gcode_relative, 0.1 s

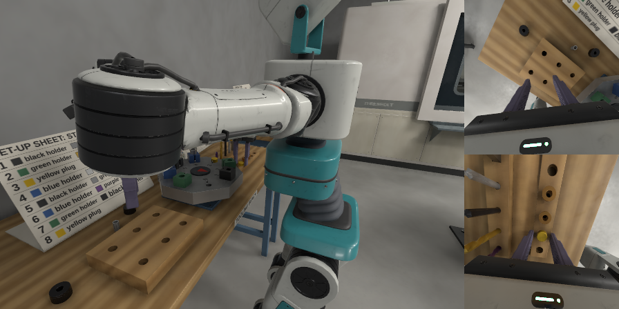R 373 -303 32, 1 0 -100, -100 -3 -1, 44. L 362 361 194, 0 0 -100, 73 -69 0, 60. Base. Camera -45 691 472, 40 -85 -35, -90 -43 2

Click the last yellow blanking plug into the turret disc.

T1 G91 G1 X0.0 Y0.0 Z0.0 A0.0 B0.0 C0.0 S7.9
